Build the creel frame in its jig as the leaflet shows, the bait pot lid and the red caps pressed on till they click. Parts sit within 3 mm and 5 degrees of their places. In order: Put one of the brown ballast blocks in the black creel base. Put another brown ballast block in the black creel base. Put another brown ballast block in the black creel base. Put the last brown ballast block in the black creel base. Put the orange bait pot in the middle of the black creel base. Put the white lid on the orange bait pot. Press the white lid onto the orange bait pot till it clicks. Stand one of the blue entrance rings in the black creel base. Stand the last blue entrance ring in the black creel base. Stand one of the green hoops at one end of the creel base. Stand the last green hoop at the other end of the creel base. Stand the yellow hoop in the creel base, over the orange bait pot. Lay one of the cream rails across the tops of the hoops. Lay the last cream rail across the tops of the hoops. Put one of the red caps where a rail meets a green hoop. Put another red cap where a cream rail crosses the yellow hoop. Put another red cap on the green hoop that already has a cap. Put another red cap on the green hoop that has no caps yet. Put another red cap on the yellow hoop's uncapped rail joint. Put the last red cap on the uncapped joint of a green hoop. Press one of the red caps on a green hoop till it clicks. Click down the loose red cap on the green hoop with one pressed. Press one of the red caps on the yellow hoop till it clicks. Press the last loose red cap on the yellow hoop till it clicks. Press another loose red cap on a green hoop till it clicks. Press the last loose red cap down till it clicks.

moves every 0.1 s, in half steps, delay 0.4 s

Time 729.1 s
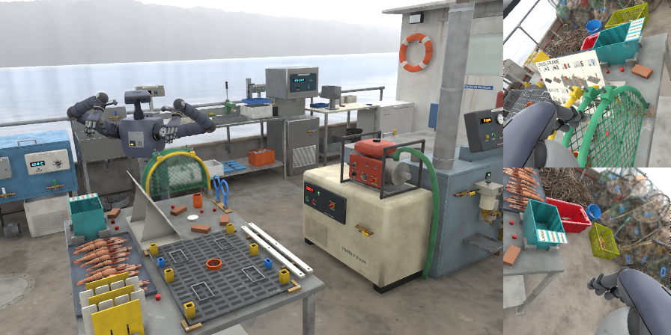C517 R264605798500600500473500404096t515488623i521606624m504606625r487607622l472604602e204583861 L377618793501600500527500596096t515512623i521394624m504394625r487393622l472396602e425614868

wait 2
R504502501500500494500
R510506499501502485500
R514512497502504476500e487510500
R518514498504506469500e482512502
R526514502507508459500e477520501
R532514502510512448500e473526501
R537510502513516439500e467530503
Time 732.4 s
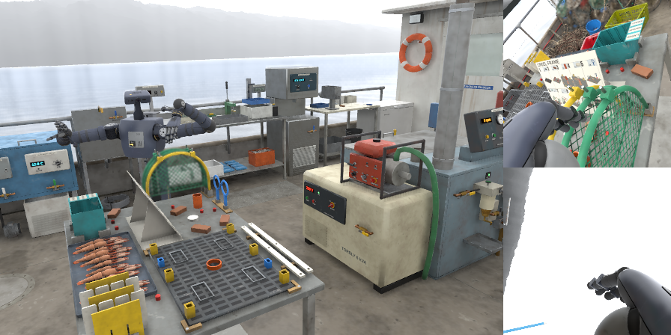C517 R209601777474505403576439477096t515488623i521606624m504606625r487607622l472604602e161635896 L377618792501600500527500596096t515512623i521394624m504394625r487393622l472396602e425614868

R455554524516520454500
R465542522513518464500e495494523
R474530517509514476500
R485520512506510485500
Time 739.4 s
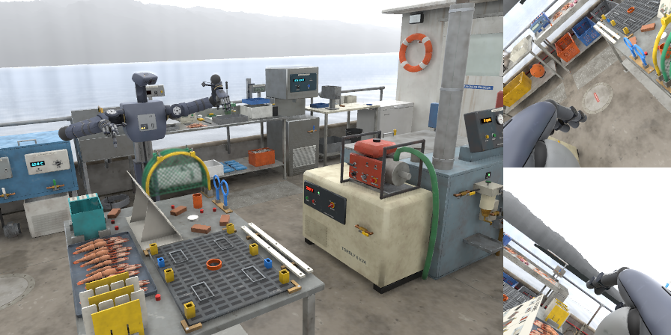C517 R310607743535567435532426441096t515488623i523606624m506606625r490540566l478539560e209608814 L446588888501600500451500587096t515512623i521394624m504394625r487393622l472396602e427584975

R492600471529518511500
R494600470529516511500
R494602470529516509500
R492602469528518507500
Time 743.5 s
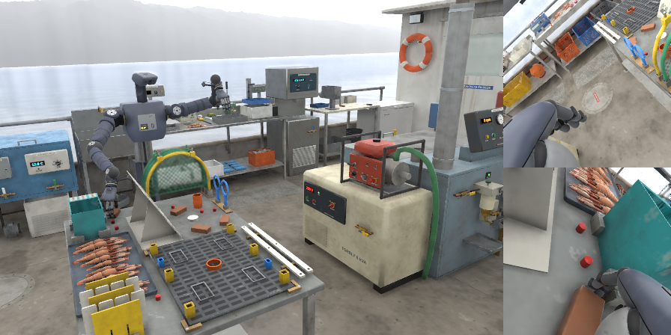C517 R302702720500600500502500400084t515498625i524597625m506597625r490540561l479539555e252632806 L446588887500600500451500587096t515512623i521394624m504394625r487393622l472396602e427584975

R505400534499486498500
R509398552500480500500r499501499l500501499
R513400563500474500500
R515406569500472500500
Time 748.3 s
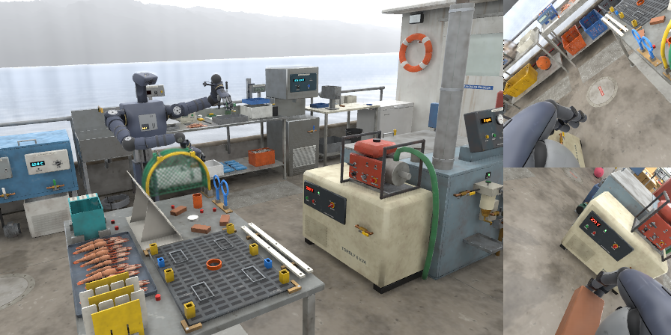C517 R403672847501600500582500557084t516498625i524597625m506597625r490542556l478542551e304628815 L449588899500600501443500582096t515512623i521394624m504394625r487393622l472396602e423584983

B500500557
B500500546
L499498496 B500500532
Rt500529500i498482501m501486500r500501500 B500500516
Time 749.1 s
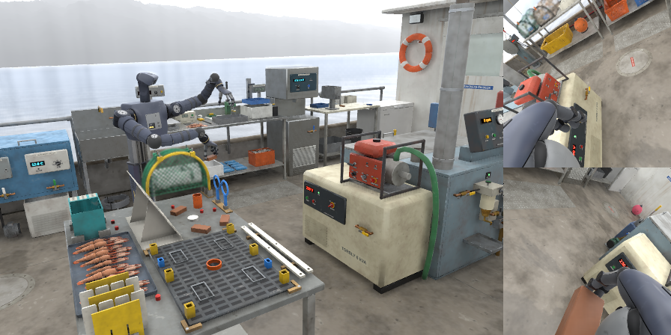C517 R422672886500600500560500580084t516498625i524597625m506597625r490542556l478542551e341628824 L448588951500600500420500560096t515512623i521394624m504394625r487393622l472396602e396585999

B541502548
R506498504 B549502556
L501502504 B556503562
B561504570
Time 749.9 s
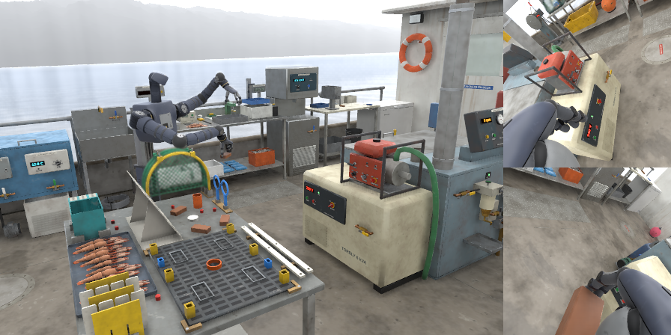C517 R451672900500600500540500592084t515497625i524596625m507597626r490543556l478542551e382628822 L462588970500600500408500540096t515512623i521394624m504394625r487393622l472396602e395585999

B564504571
Rt502530500 B559504566
B553503561
B546503553
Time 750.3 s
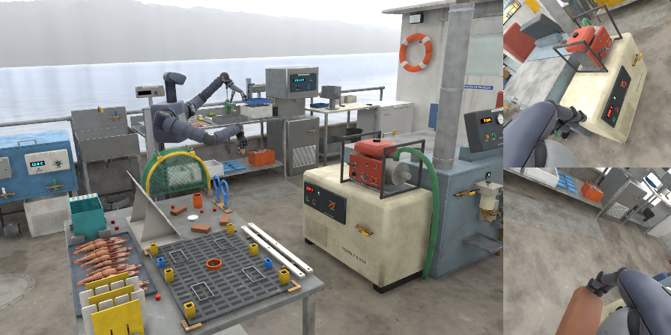C517 R478672922500600500517500598084t515497625i524596625m507597626r490543556l478542551e428628830 L473589992500600501402500517096t515512623i521394624m504394625r487393622l472396602e393585999

B538502542
R495492498 L495496498 B529502532
R496492495 B519501520
R496492493 B508501508
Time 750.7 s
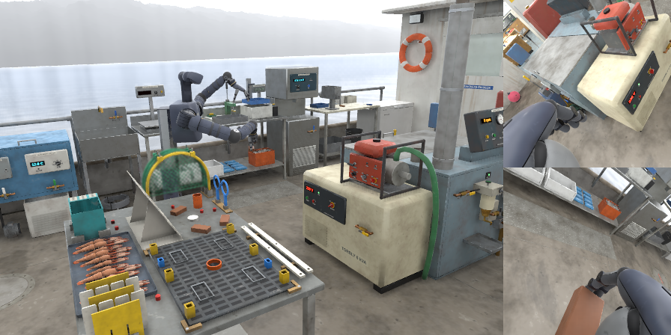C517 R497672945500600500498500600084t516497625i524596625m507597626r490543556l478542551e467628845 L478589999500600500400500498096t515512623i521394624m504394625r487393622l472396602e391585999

R496492493 L493496492 B504501498
B509501491
B518501481
B527500469
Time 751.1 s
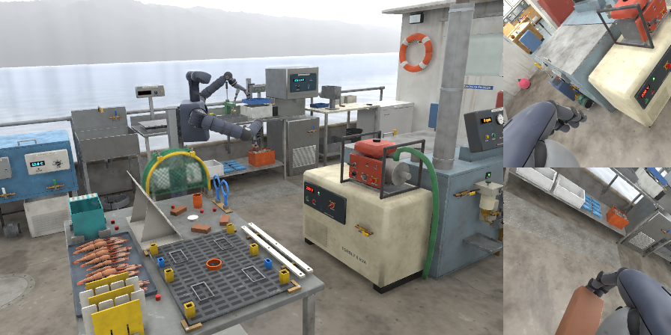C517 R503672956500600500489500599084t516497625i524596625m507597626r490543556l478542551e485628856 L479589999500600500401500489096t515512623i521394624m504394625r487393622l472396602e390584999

R512502498 B535499457
L513502495 B543499449
R504496492 B549498442
B554497435
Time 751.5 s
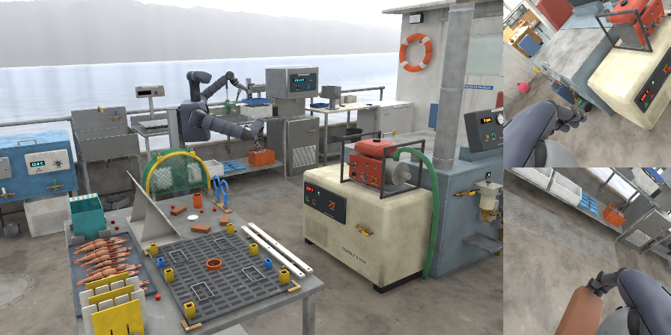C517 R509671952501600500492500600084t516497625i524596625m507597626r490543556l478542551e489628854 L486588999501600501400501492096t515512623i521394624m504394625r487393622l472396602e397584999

L500498494 B559496429
B564495426
R503496497 B567495423
B569494422
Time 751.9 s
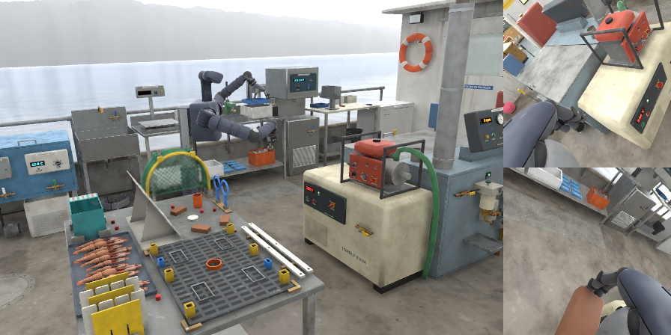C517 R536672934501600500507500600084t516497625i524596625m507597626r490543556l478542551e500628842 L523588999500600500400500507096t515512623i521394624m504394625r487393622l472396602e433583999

B570494421
B571494422
B570494425
B567494427
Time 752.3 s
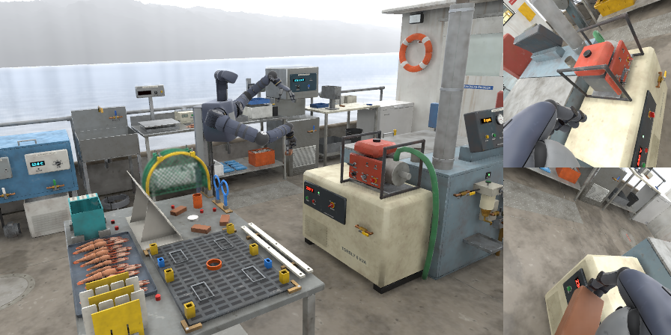C517 R568672902500600500528500596084t516497625i524596625m507597626r490543556l478542551e512628819 L571589972500600500404500529096t515512623i521394624m504394625r487393622l472396602e488583999

B564495432
B560495437
B556496442
L492496503 B550496448
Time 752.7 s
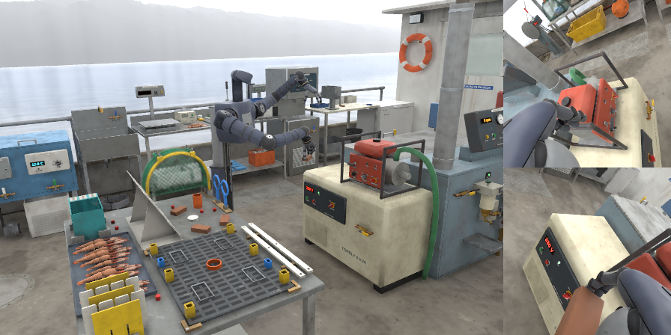C517 R594672858500600500550500586084t516497625i524596625m507597626r490543556l478542551e520628792 L614589925500600500414500551096t515512623i521394624m504394625r487393622l472396602e546583996

L493496504 B543497456
B536497463
R496492506 B528498473
R496492508 B520498481
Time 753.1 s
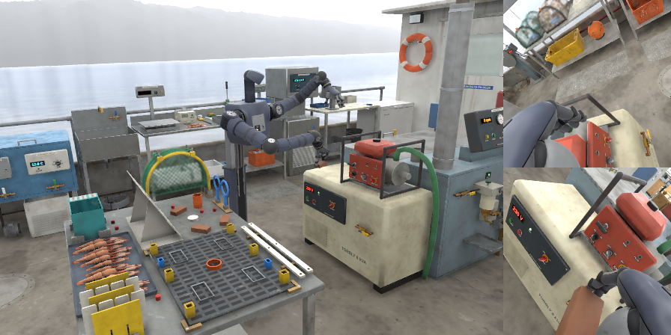C517 R608672818500600500566500575084t516497625i524596625m507597626r490543556l478542551e522628767 L640589881500600501425500566096t515512623i521394624m504394625r487393622l472396602e589583962

L492496509 B512498490
R496492508 L493498511 B505499496
B506499497
B515498491
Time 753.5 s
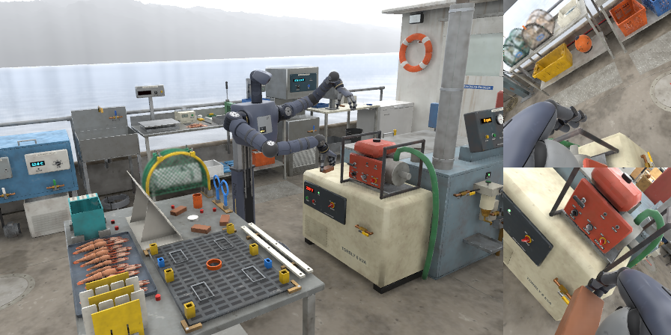C517 R613672795500600500574500567084t516497625i524596625m507597626r490543556l478542551e521628752 L652589853500600501433499574096t515512623i521394624m504394625r487393622l472396602e611583937

B526498487
B536498490
B544499490
B552499487
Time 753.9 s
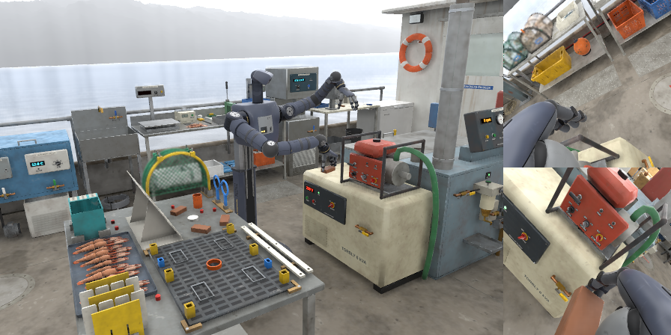C517 R613671792501600500575500566084t516497625i524596625m507597626r490543556l478542551e522628749 L653588850501600500434500576096t515512623i521394624m504394625r487393622l472396602e616584932

L499498504 B557499483
B562499480
B565499478
R498496494 L499500492 B567499477
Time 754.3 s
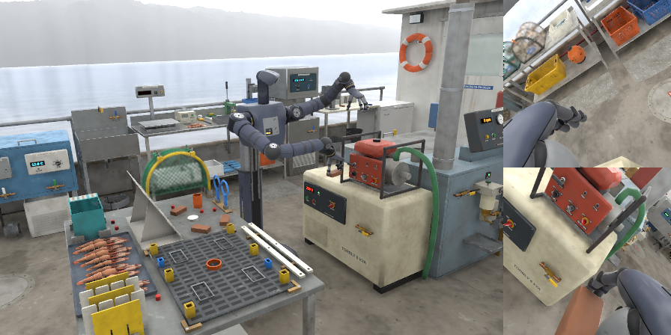C517 R620672770500600500579500561084t516497625i524596625m507597626r490543556l478542551e525628736 L663589825500600500439500579096t515512623i521394624m504394625r487393622l472396602e630584913

B568499475
Rt500529500i499482501m499487499 B567499475
B563500476
B559500478
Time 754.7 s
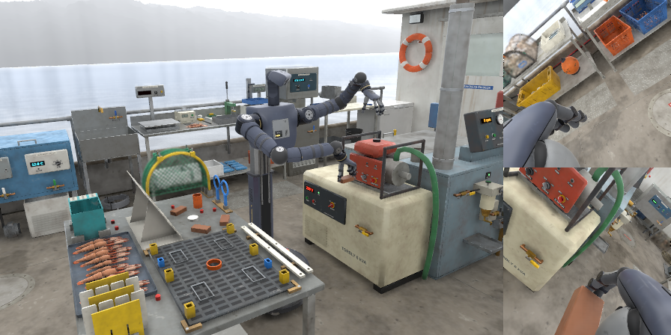C517 R630672740500600500584500554084t516497625i524596625m507597626r490543556l478542551e532628714 L677588791500600500446500584096t515512623i521394624m504394625r487393622l472396602e650584882

B553500478
B546500480
B539500483
L494496508 B530501487
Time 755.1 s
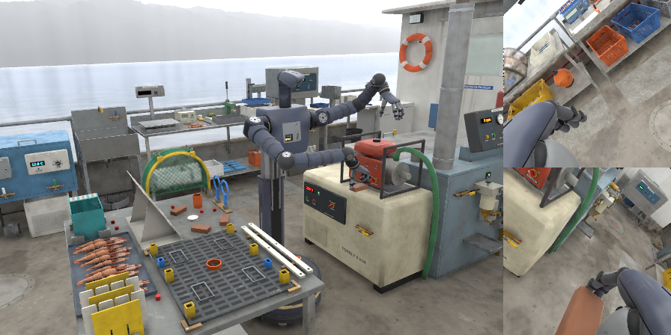C517 R638672707500600500588500547084t516497625i524596625m506597626r490543556l478542551e538628689 L690589754500600501453500588096t515512623i521394624m504394625r487393622l472396602e670584847

B520501491
B510501494
hold
hold
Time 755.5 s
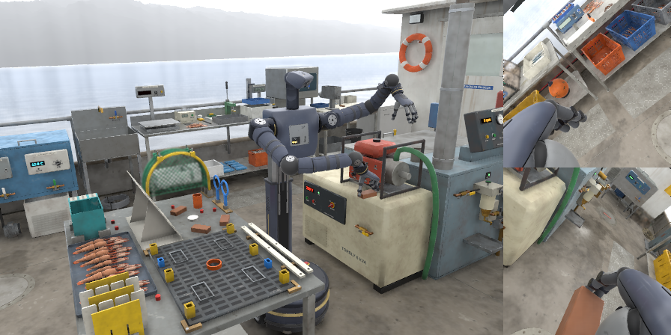C517 R641672684500600500591500542084t516497625i524596625m506597626r490543556l478542551e541628670 L696589728500600501458500591096t515512623i521394624m504394625r487393622l472396602e682583820

hold
hold
hold
hold
